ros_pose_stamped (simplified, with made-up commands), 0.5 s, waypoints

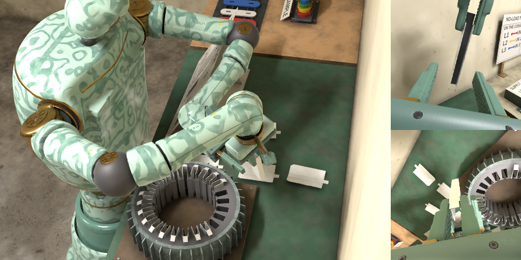R 536 -106 344, 4 27 -96, -46 -85 -26, 14. L 507 -68 282, 89 -45 -3, -45 -86 -25, 51. Base. Camera 824 -1024 1448, -30 63 -72, 93 37 -6
right_pose: {position: {x: 0.5361, y: -0.1055, z: 0.3437}, orientation: {x: -0.961, y: 0.239, z: 0.013, w: 0.140}}
right_gripper: {position: 0.0140}
left_pose: {position: {x: 0.5071, y: -0.0677, z: 0.2817}, orientation: {x: 0.671, y: -0.255, z: 0.692, w: 0.075}}
left_gripper: {position: 0.0514}
base: {forward: 0.0000, left: 0.0000, turn_left: 0.000}

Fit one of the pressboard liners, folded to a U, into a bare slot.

right_pose: {position: {x: 0.4703, y: -0.1226, z: 0.2833}, orientation: {x: -0.974, y: 0.212, z: -0.060, w: 0.053}}
right_gripper: {position: 0.0114}
left_pose: {position: {x: 0.5296, y: 0.0096, z: 0.3096}, orientation: {x: 0.741, y: -0.229, z: 0.627, w: 0.069}}
left_gripper: {position: 0.0817}
base: {forward: 0.0001, left: -0.0002, turn_left: 0.000}
